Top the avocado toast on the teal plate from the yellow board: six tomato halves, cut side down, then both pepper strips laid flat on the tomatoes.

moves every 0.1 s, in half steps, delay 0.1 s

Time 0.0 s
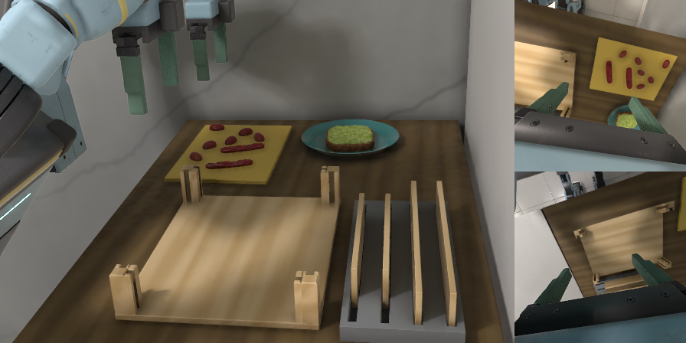C523 R460572480500600499521501598110e427553421 L472590575500600501522499598110e405551609

hold
B500503500
B501509500
B503518500
B504525500
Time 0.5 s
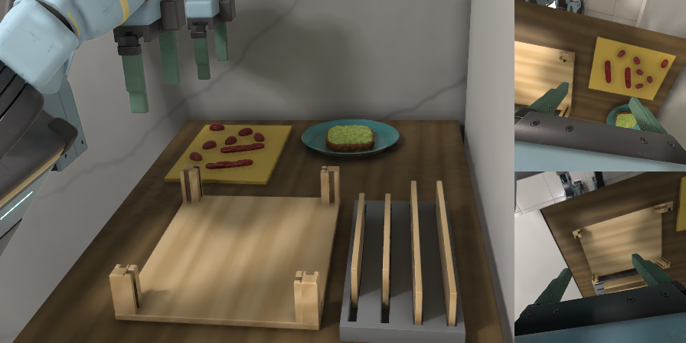C523 R461572482500600500521500598110e428553422 L473590577500600501522499598110e406551610

B504528500
B504527500
B503522500
B502514499
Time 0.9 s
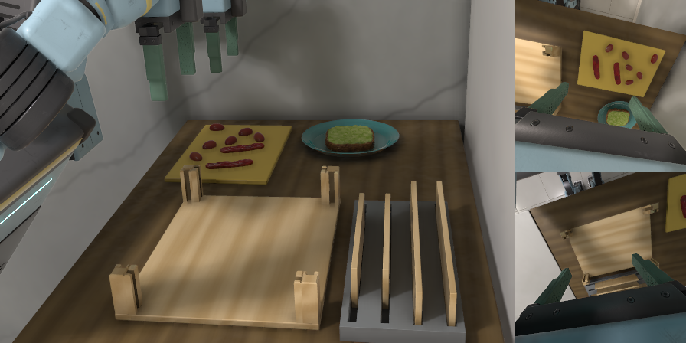C523 R466572494500600499521501598110e432553433 L478591589500600501522500598110e410551621

B501506499
hold
hold
hold
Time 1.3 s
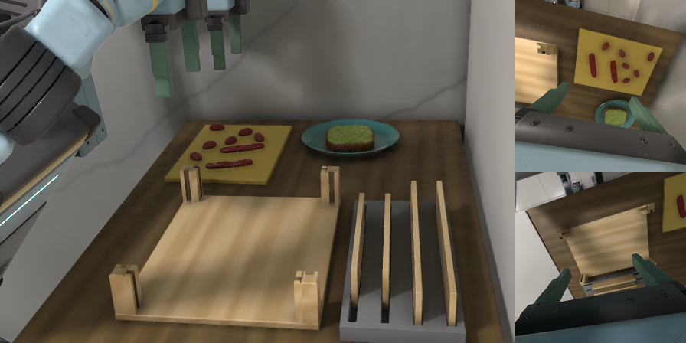C523 R467572496500600499521501598110e433553437 L479590591500600501522500597110e412551625

hold
hold
hold
L488524503500510500460
L476550506500520500460
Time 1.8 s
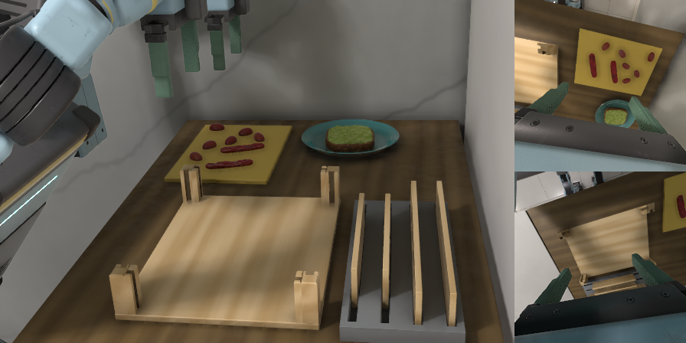C523 R467572496500600499521501598110e433553436 L479590591500600501522499597110e411551625

L465574511500530500460
L457590514500538500460
L453598515500540500460e484594560
L453598513500540500467e481594550
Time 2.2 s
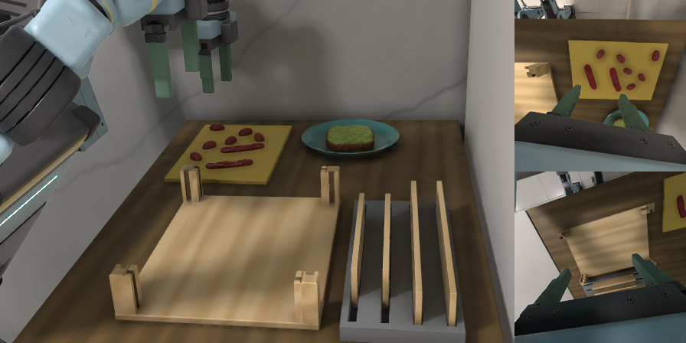C523 R467572496500600499521500598110e433553436 L471606593500600501543499590061e408564635

L457594510500540500500e469568533
L459590510500538500500e455534516
L463574510500530500500
L473554507500522502500
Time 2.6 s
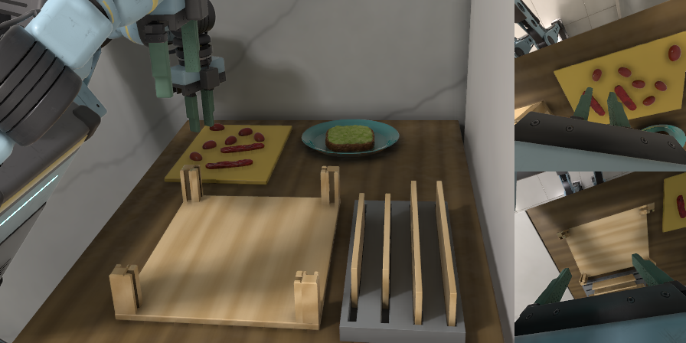C523 R467572496500600499521501598110e433553436 L463624595501600500566500575028e401579643

L486530503500512502500
L496510502500504500500
hold
hold
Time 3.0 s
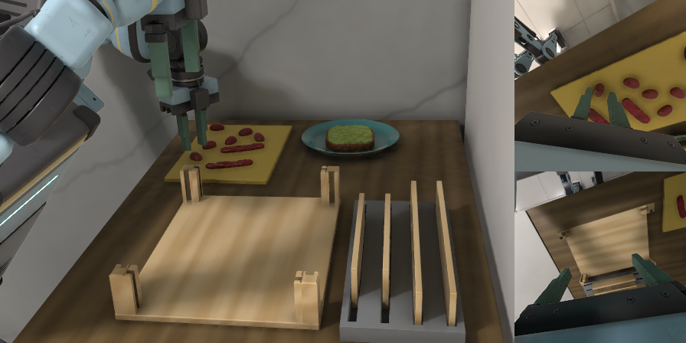C523 R467572496500600499521501598110e433553436 L458634596500600500576500565028e397579643

L500500496500502500500
L501502494
L502512496500502500500
L500522498
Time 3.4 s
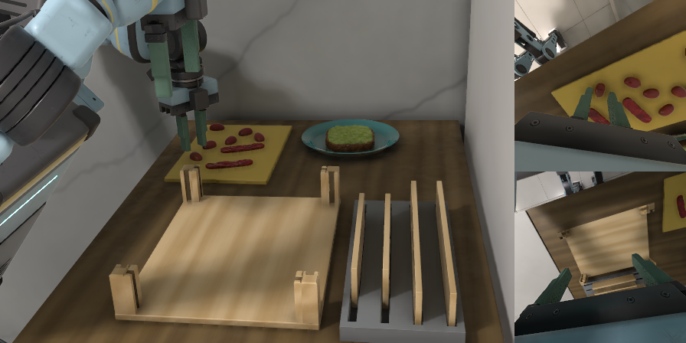C523 R467572496500600499521501598110e433553436 L458635595500600500577500564028e397579643

L500522500
L500516500
L500508500
hold
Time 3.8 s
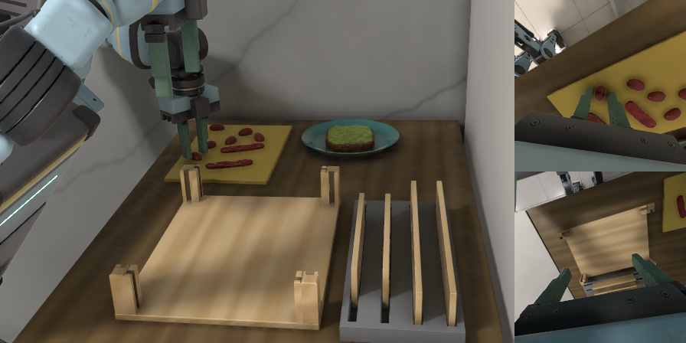C523 R467572496500600499521501598110e433553436 L458639595500600500577500563028e398580643

hold
L500500500500500500497
L500500500500500500496
hold
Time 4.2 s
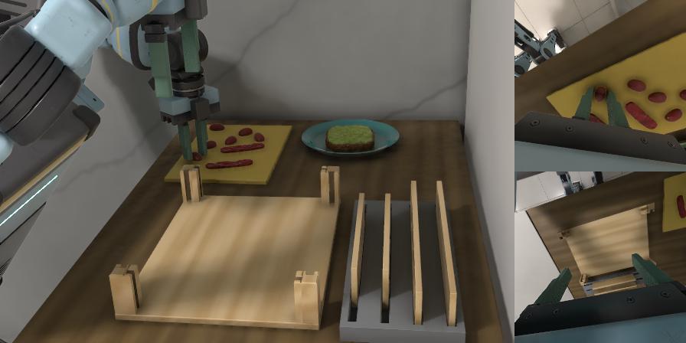C523 R467572496500600499521501598110e433553436 L458639595500600500577500564024e398580643

L500500500500500500497
hold
L500500500500500500497
hold
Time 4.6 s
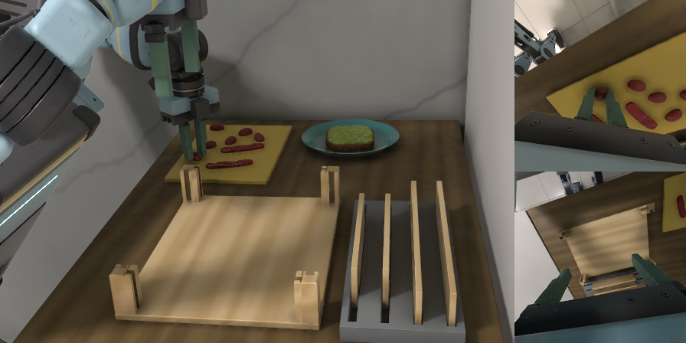C523 R467572496500600499521501598110e433553436 L458639595500600500577500564019e398580643

L500500500500500500497
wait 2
L500496500
L500478500
L504460500
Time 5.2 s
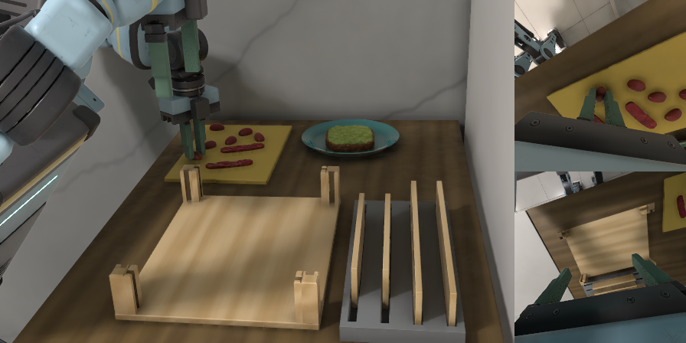C523 R467572496500600499521501598110e433553436 L458638595500600500577500563017e398580643

L522458504500492500500
L545464510500484502500
L566472514500480502500
L580482516500476500500
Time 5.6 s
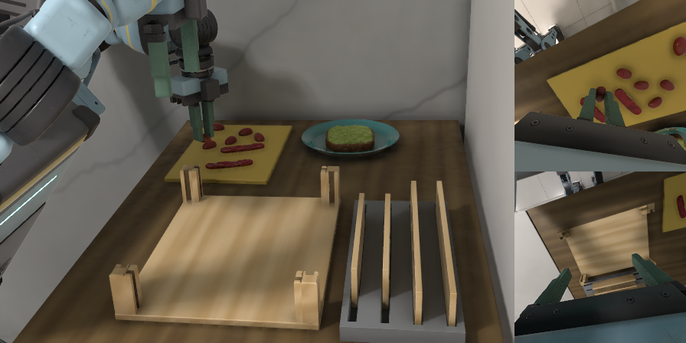C523 R466572496500600499521501598110e433553436 L465629596500600500572500569017e403581644

L578490517500474500500
L566498514500478500500
L561500512500480498500
L572498513500476498500
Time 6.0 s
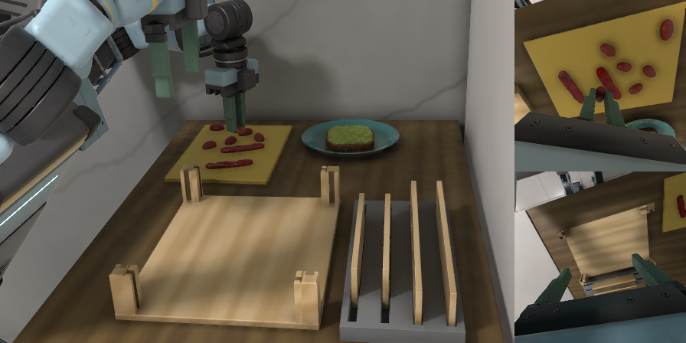C523 R467572496500600499521501598110e433553436 L481628600499600500558501581017e417585643

L584500514500474500500
L594502515500472500500
L596500519500470498500
L596500519500470498500
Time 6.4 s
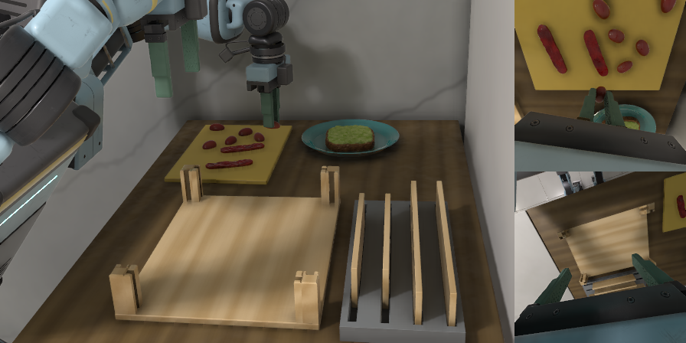C523 R467572496500600499521501598110e433553436 L500628604499600500540501592017e427573635

L596500519500470498500
L596500519502468498500
L596502519502468498500
L584510516500474498500
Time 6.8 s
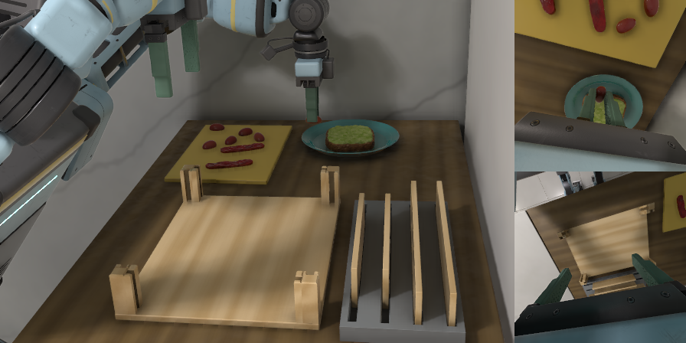C523 R467572496500600499521501598110e433553436 L518628608499600500520500598017e443567622

L561520512500482498500
L535520509500490498500
hold
L502500502
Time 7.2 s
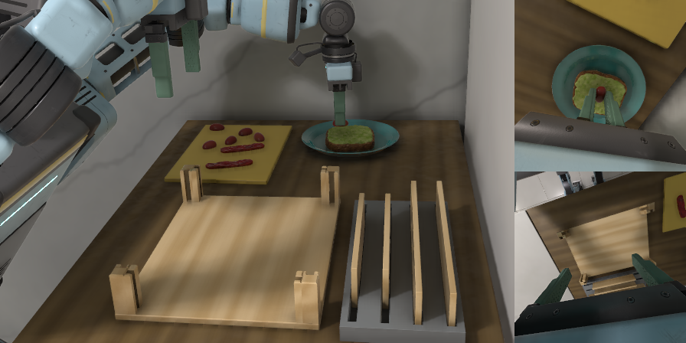C523 R467572496500600499521501598110e433553436 L532631610500600500505500600017e455571613

hold
hold
L500508500
L498522502500506500500
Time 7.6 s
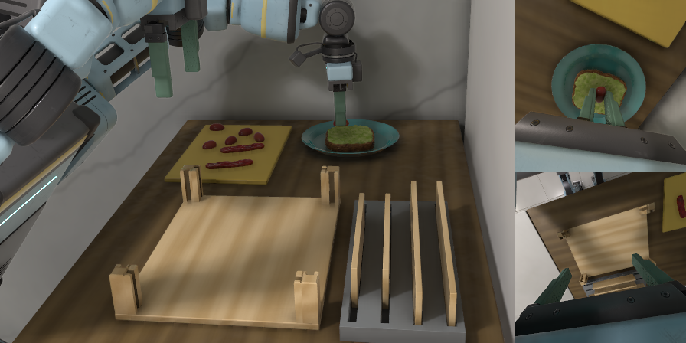C523 R467572496500600499521501598110e433553436 L532631611500600500505500600017e455571613

L496528504
L498522502500504500500
L500512500
hold
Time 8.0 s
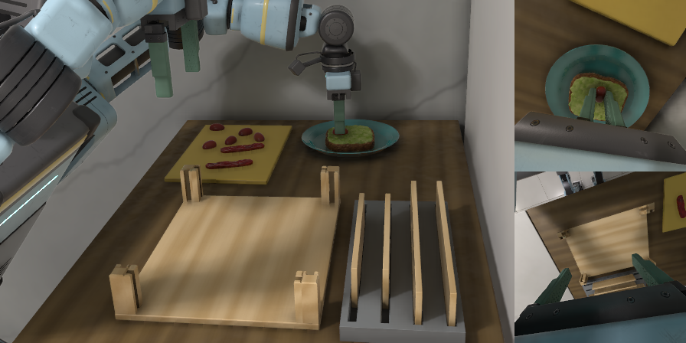C523 R467572496500600499521501598110e433553436 L532636611500600500509500600017e455572614

hold
L500500500500500500505
hold
hold
L500486500
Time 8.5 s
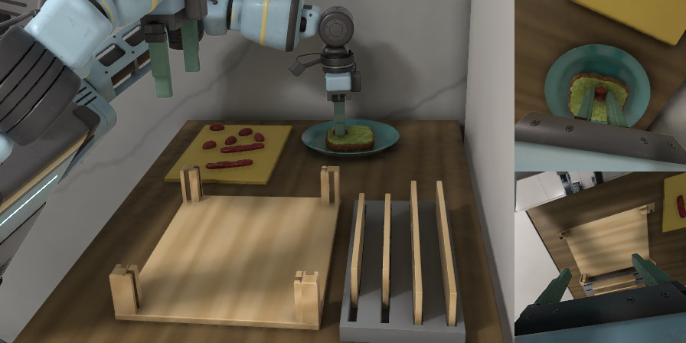C523 R467572496500600499521501598110e433553436 L532636611500600500509500600022e455573614

L500466500
L482458500500490500500
L452464503500472500500
L421478510500456502500e428470547
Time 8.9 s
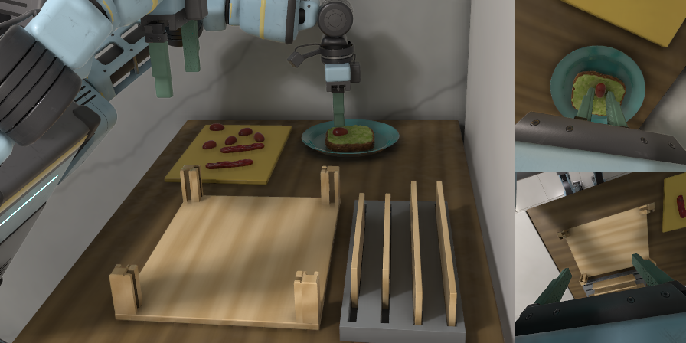C523 R467572496500600499521501598110e433553436 L530631611500600500506500600022e453570615

L399490512500446502500e410484565
L392498508500442502500
L398502508500444502500
L404502507498448502500
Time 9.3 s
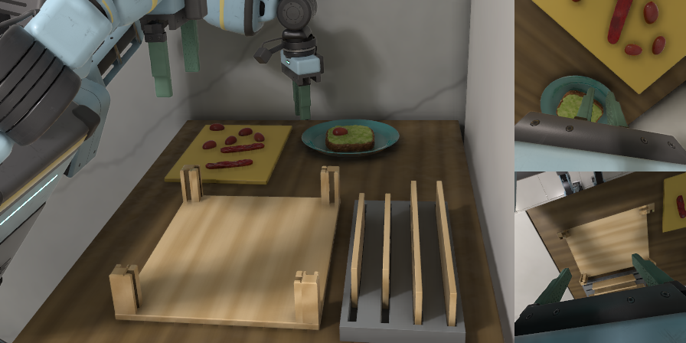C523 R466572496500600499521500598110e433553436 L510628613501600500468500595022e435567628

L406506507498450502500e415508538
L406514507500448502500e416496524
L406518507500448502500e415490516
L418524508500456502500
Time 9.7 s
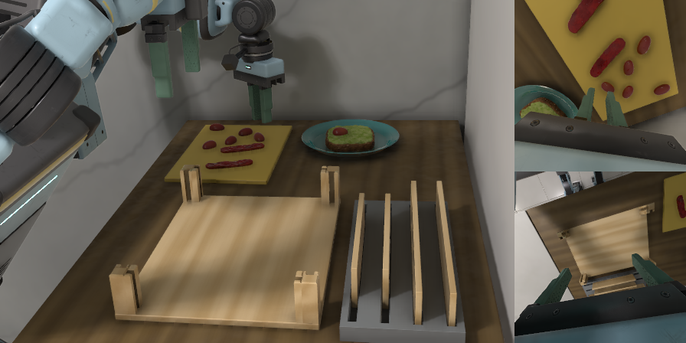C523 R467572496500600499521501598110e433553436 L489629614501600500434501575022e416569637

L434526506500464502500
L460520504500478502500
L484508502
L498502500500498500500
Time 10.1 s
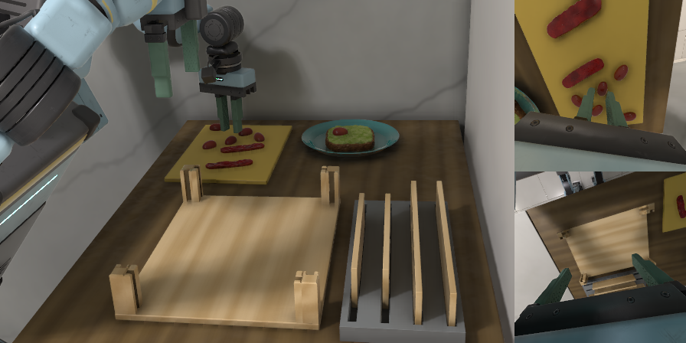C523 R466572496500600499521501598110e433553436 L476634614500600500417500556022e402566637

hold
L500500502500500500507
L502510502
L502524502
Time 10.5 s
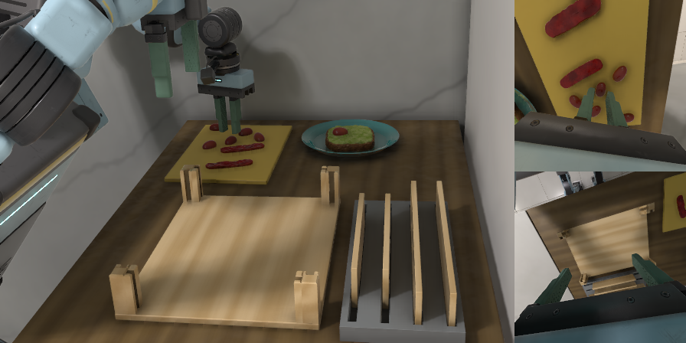C523 R467572496500600499521501598110e433553436 L475634615501600500416500555022e402566637

L502526502
L500520502
L500510500
hold
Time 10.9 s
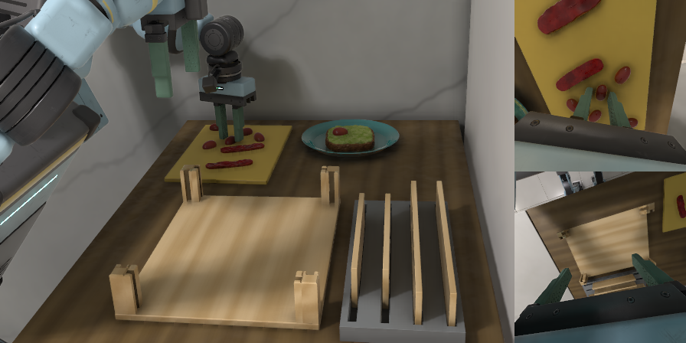C523 R467572496500600499521501598110e433553436 L475639615500600500416500555029e403567638

L500500500
hold
L500500500500500500497
L500500500500500500496
hold
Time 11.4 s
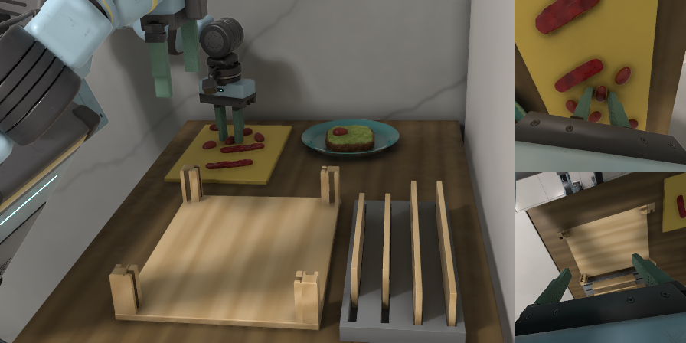C523 R467572496500600499521501598110e433553436 L475640615500600500416500555026e403567638

L500500500500500500497
hold
L500500500500500500497
hold
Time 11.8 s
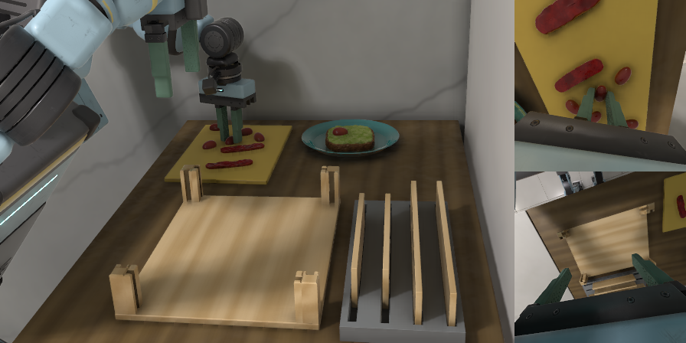C523 R467572496500600499521501598110e433553436 L475640615500600500416500555022e403567638

L500500500500500500497
hold
hold
L500498500
L500482500
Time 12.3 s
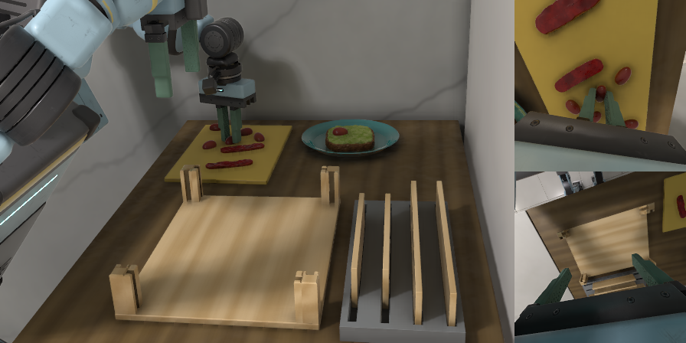C523 R467572496500600499521501598110e433553436 L475640615500600500416500555017e403567638

L502462500500502500500
L524456502500514500500
L555460505500530500500
L575474505500540502500
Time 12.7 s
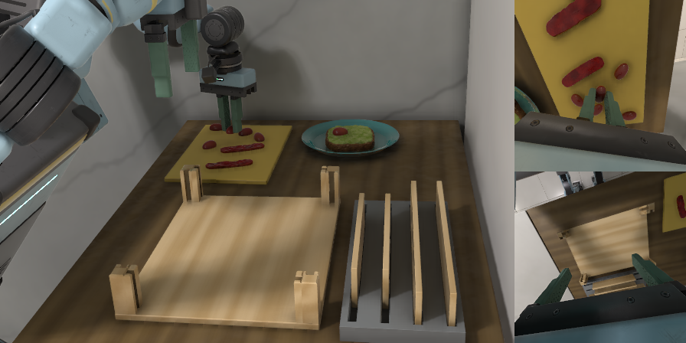C523 R466572496500600499521501598110e433553436 L477633615501600500419500558017e404567638

L585484506500546500500
L587488506500548500500e578504480
L591492505500548498500e579480462
L595498505500550498500
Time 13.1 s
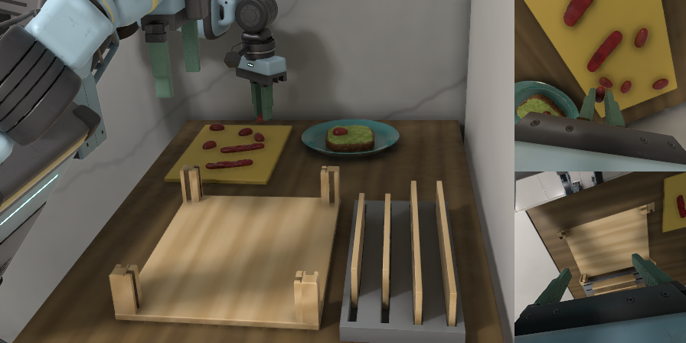C523 R467572496500600499521501598110e433553436 L495628617499600500443500582017e421571636

L599500505500554498500
L605500506500556498500
L609502506502558498500
L595512503502550496500
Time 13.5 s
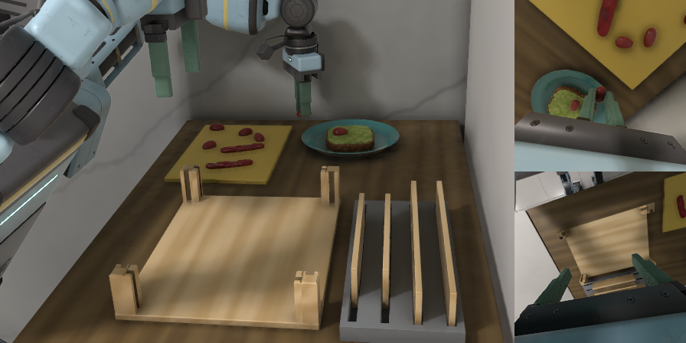C523 R467572496500600499521501598110e433553436 L517628619499600499479500598017e440569625

L572522501500538496500
L542518502500522498500
L516508500502508498500
hold
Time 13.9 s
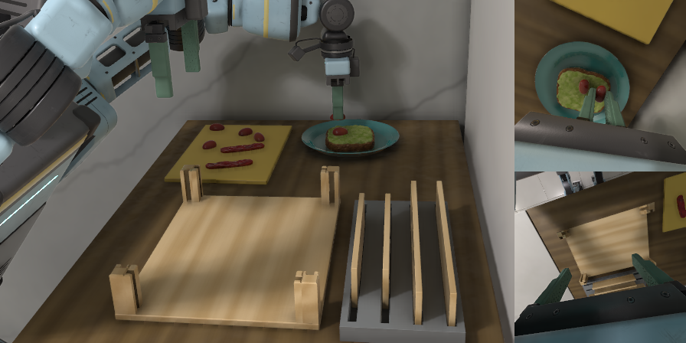C523 R467572496500600499521501598110e433553436 L532631619499600499508501600017e456574614

hold
L500512500
L500526500
L500526502
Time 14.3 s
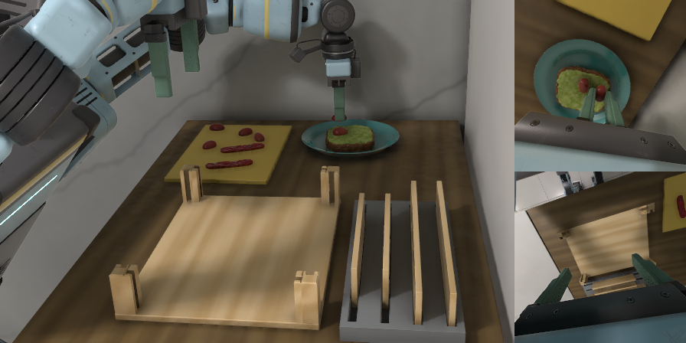C523 R467572496500600499521501598110e433553436 L532632619500600500509500600017e456574614

L500516502
hold
hold
hold
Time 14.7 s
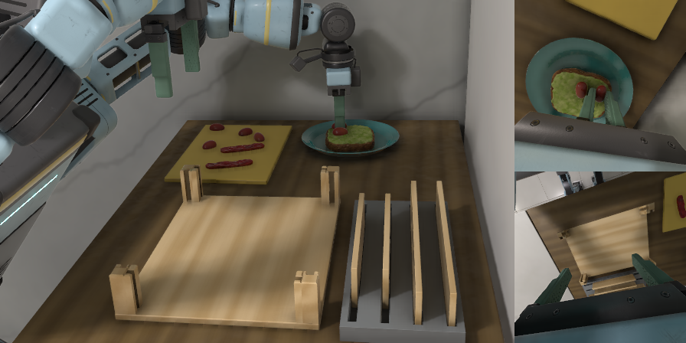C523 R467572496500600499521501598110e433553436 L532636619500600500508500600017e456575615

L500500500500500500504
hold
hold
hold
L500490500
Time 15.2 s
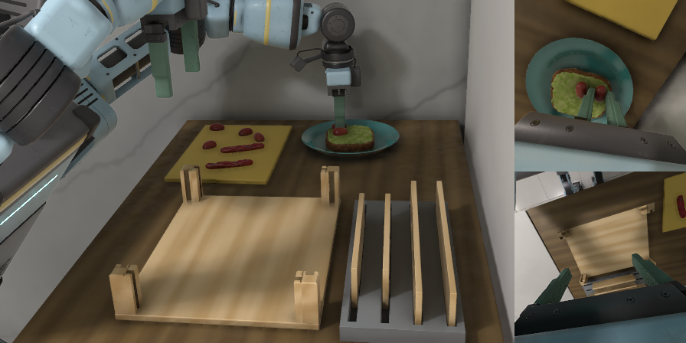C523 R467572496500600499521501598110e433553436 L532636619500600500508500600021e456575615

L500468500
L488458501500502500500
L465464509
L438478520500502500500
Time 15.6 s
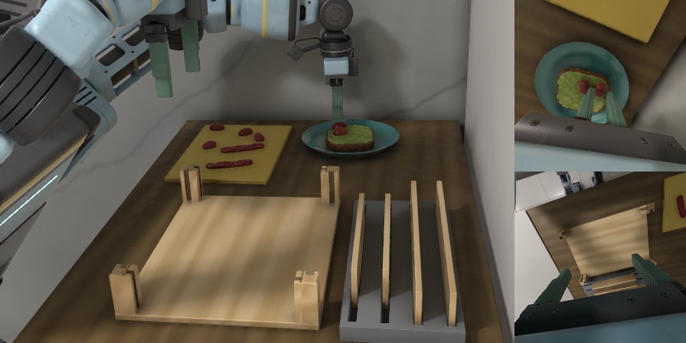C523 R467572496500600499521501598110e433553436 L530630620500600500509500600021e454573615

L414490528500504500500e416488566
L404498529e408504571
L404500527500504502500e411534573
L414500524500504502500e424550564
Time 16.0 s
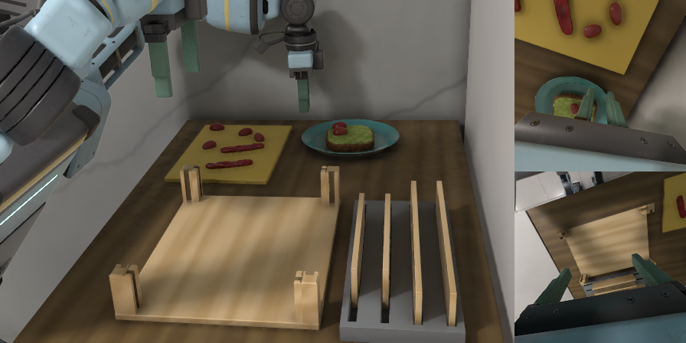C523 R466572496500600499521500598110e433553436 L512628625501600500512500599021e437571629

L435502518e444550546
L451502515500502502500e461546532
L455500514e464548528
L455500514500502502500e468556525
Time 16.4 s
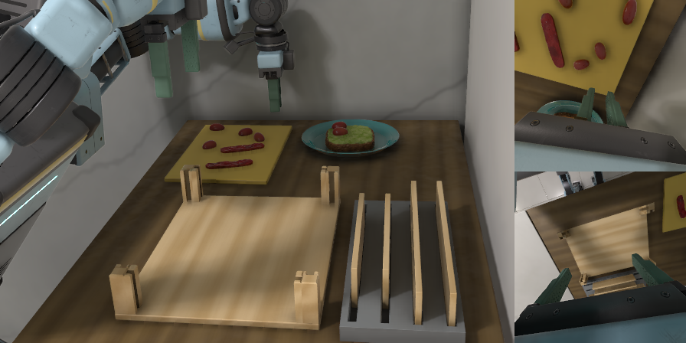C523 R467572496500600499521500598110e433553436 L499628629501600500514500599021e424583640

L459500514e474548519
L465502509500502502500e475526512
L469500507e469494507
L469498509e464468501
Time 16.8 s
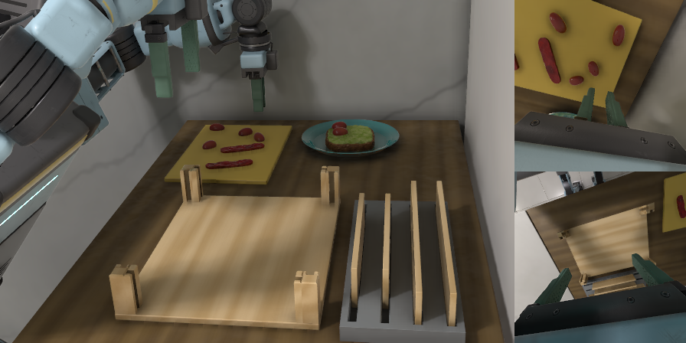C523 R467572496500600499521501598110e433553436 L490628631500600500516500599021e417592644

L469500509500502500500e460458498
L471500509e459458496
L467502509e457462496
L441512518500502500500e433460494
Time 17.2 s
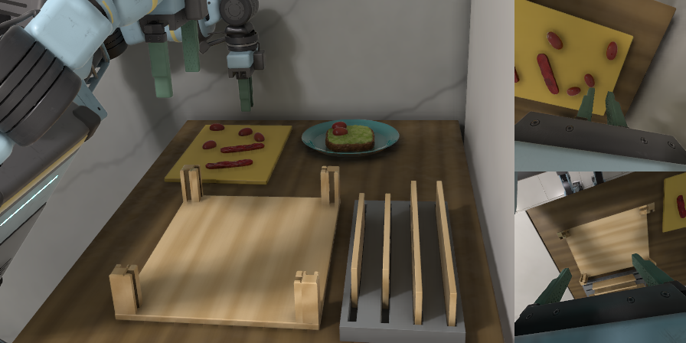C523 R467572496500600499521501598110e433554436 L484628633500600500517500599021e409584644

L420524524500504500500e411458491
L426528521
L447526513500502500500
L473518507
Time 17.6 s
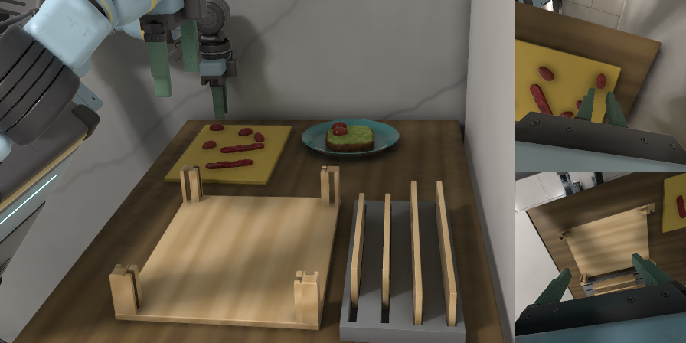C523 R466572496500600499521500598110e433553436 L468633637501600500519500598021e393576642

hold
hold
hold
hold
L502500498500486500507
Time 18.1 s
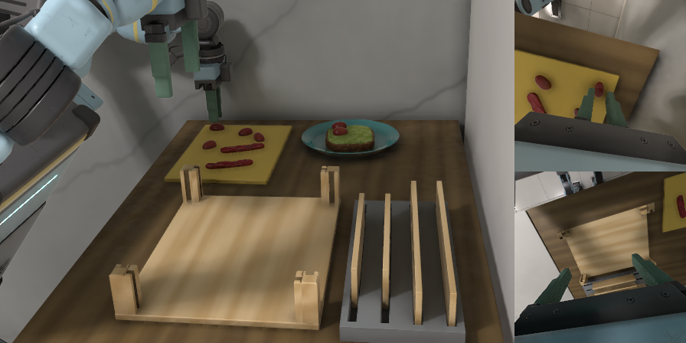C523 R467572496500600499521501598110e433553436 L466635637500600500519500598021e389575642

L504502496500474500500
L502512498500482500500
L500524500
L500524500
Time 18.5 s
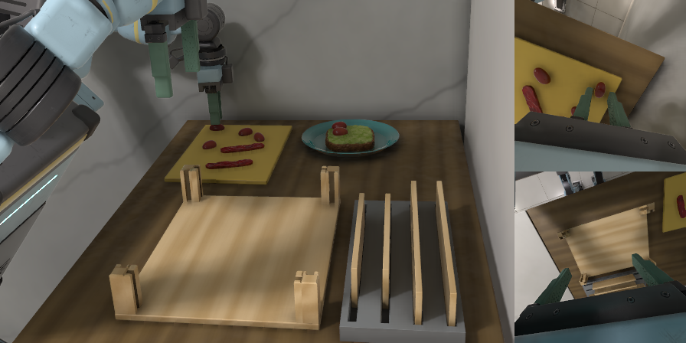C523 R467572496500600499521501598110e433553436 L467637637500600500507500600028e390575641

L500516500
L500508500
hold
hold
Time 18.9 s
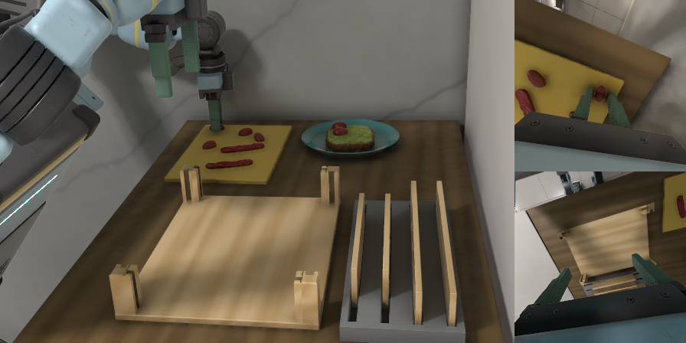C523 R467572496500600499521501598110e433553436 L467640637500600500507500600028e390575642

hold
L500498500500500500497
hold
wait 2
L500500500500500500496
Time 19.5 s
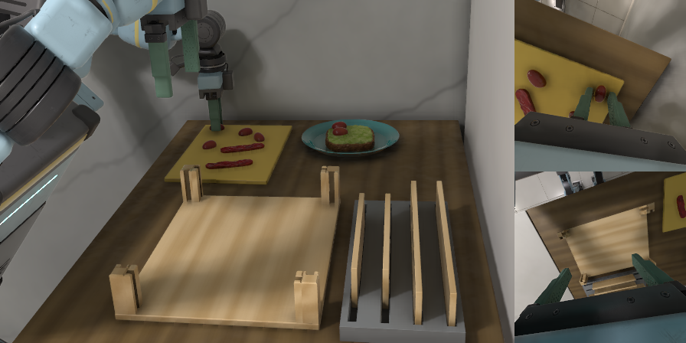C523 R467572496500600499521501598110e433553436 L467640637500600500507500600025e390575642

hold
L500500500500500500497
hold
L500500500500500500497
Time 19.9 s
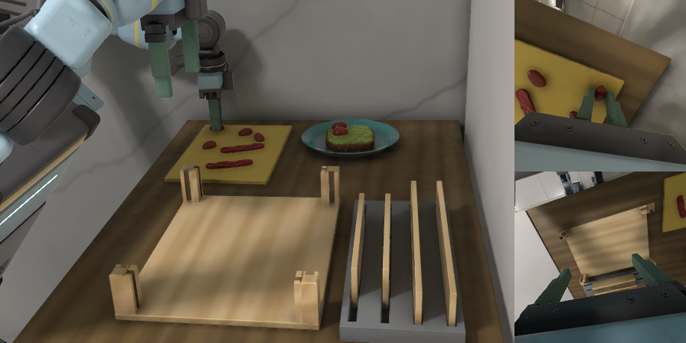C523 R467572496500600499521501598110e433553436 L467640637500600500507500600021e390575642

hold
hold
L500500500500500500497
L500490500
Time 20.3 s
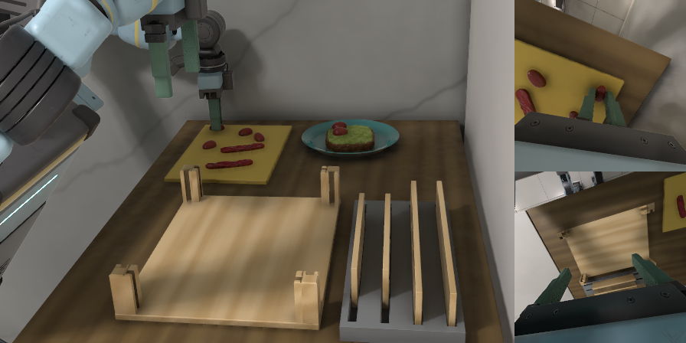C523 R467572496500600499521501598110e433553436 L467640637500600500507500600019e390575642

L500470500
L513456493
L534458481
L557468468
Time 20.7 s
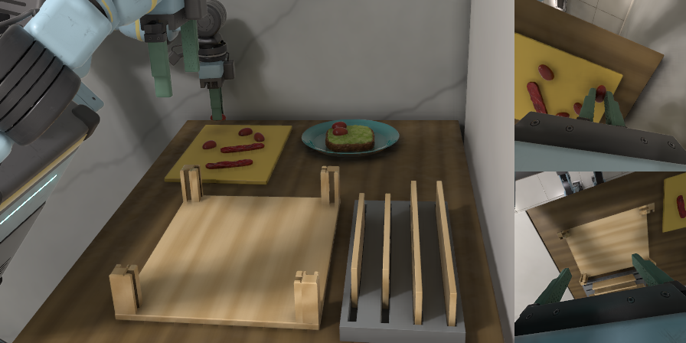C523 R466572496500600499521501598110e433553436 L469632636501600500507500600017e391575641

L575478461
L576486458e591548509
L563494466500502500500
L548498473
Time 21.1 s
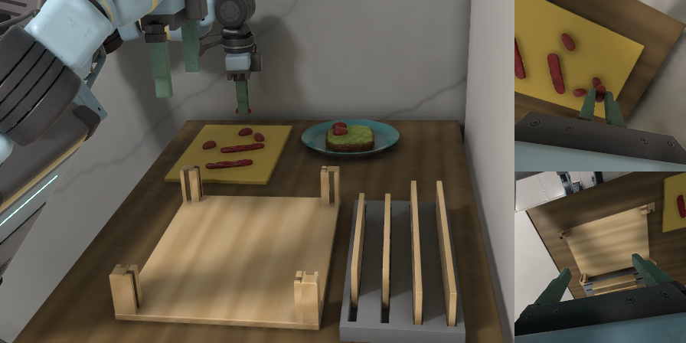C523 R467573496500600499521501598110e433553436 L484628627500600500507500600017e407581643

L542498478500500500500
L542500478
L548500475
L553498471
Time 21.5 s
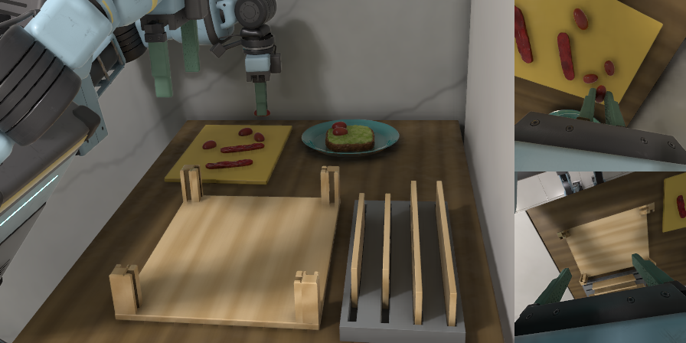C523 R467572496500600499521501598110e433553437 L494628623500600500507500600017e419586642

L555500469
L559500466
L576500458500502498500
L592500449
